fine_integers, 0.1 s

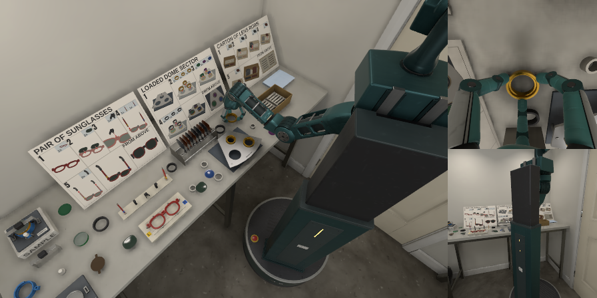R 295 483 19, 0 0 -100, -86 -51 0, 54, tips 0 -35 152, 31 18 152, -31 18 152. Base. Camera -548 277 965, 55 16 -82, 30 -95 2
29499,48336,1879,-27252,15560,-20,5418,0,-3487,15192,3113,1798,15211,-3060,1767,15202,0,0,0

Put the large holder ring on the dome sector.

29503,48338,1896,-27250,15558,-20,3857,0,-1952,14721,1168,629,14435,-1011,596,14424,20,-1,1
